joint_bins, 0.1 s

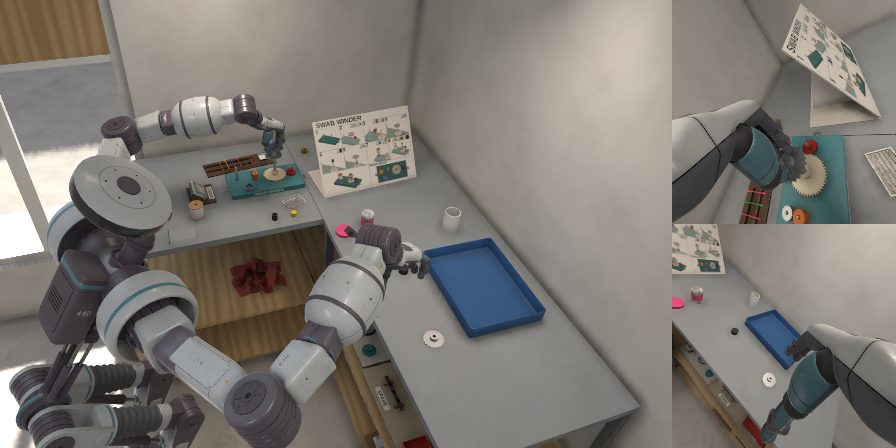R joints 36 109 19 108 99 -67 26, 662 -496 315, 0 0 -100, 100 0 0, 119, tips 21 -14 152, 30 130 154, 6 130 155. L joints 130 60 -83 91 66 -73 46, 878 418 151, 0 0 -100, -98 -22 0, 13, tips 21 -36 153, 34 -69 154, 8 -68 154. Torso joints 269. Base. Camera -129 -1147 1387, 49 57 -66, 78 -63 4

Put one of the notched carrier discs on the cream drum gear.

128 128 128 128 128 128 128 255 128 128 128 128 128 128 128 128 128 127 127 128 127 128 129 128 1 128 128 128 128 128 128 128 128 128 128 128 128 128
